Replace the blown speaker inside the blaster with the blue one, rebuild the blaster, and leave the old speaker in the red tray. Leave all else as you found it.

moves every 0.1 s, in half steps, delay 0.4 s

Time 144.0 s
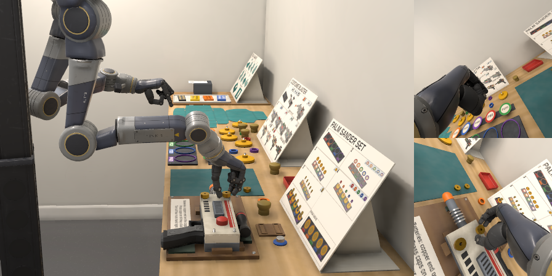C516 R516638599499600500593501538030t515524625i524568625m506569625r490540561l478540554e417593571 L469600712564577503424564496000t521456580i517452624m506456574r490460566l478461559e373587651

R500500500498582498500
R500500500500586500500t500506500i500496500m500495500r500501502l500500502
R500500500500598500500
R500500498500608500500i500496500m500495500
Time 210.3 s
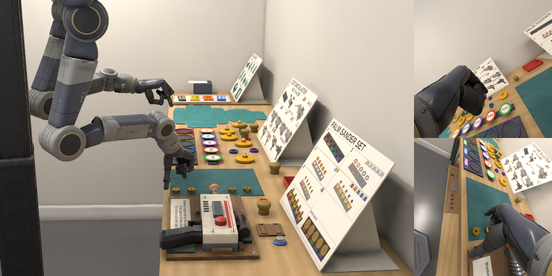C516 R478643641500600500547500588059t515496624i515597625m506543575r490541566l478539559e411591565 L469600712564576503424564496000t521456580i517452624m506456574r490460566l478461559e373587651

R550490392500548498500t501510488i502491490
R550498390500550498500t500506495i500501500e470490524
R550500390500552500500i500499501m500500499r500500499l501500499
R550500390500552500500t500504499i500498499r500499500l501500500
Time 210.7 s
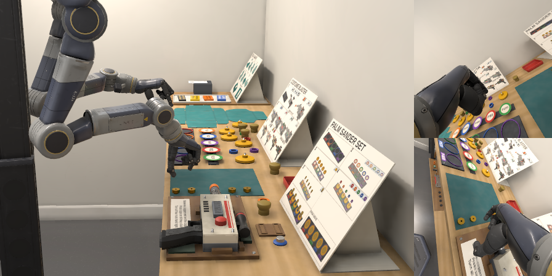C516 R486633624500600500569500572034t516513613i516580612m506543575r490541566l478539559e403589565 L469600712564576503424564496000t521456580i517452624m506456574r490460566l478461559e373587651

R550500392500550498500t500504499i500497497
R550500392498546498500i500498498l500500501
R546502398498538498500i500498499m500500501
R538506412500530500500t500500499i501496499m500500499r500501499l500500499
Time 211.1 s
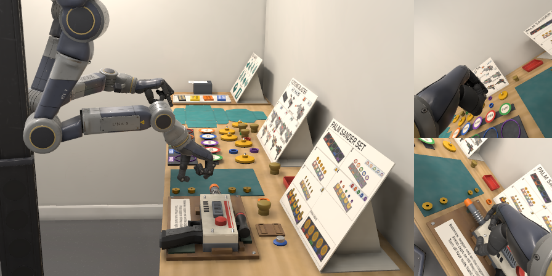C516 R499633597500600501593499536025t516520607i516576609m506543574r490540566l479539559e399587570 L469599712564576503424564496000t521456580i517452624m506456574r490460566l478461559e373587651

R528512438500520500500t501500500i500496500m500500501r500501500l500499500
R514520468498512498500t500499500i500498500m500501500l501500500
R504516488t501504499i501495499m500500498r500500498l500500498
R498506496t500501500i500498500m501500500r500499500l500501500
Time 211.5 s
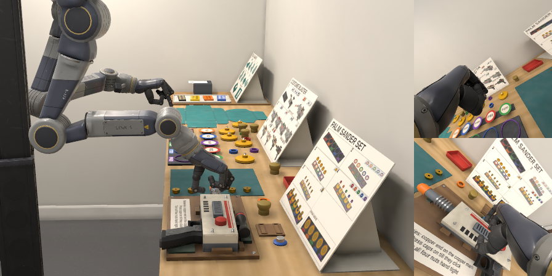C516 R507633578501600501599499512021t516522607i516573607m506543574r490540566l479539560e404589574 L469599712564576503424564496000t521456580i517452624m506456574r490460566l478461559e373587651

R498500500500500500500i500501500m500500501l500500501
Rr500500501
Ri500502500
hold
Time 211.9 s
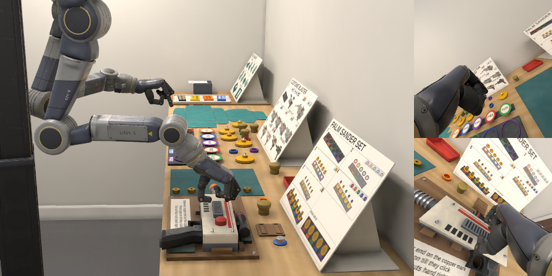C516 R510636573502600500600498506017t517524606i517569607m506544573r490540565l479539558e406590574 L469600712564576503424564496000t521456580i517452624m506456574r490460566l478461559e373587651

hold
R498508498
R498518498500502500500
R496522498500504500500
R496522498
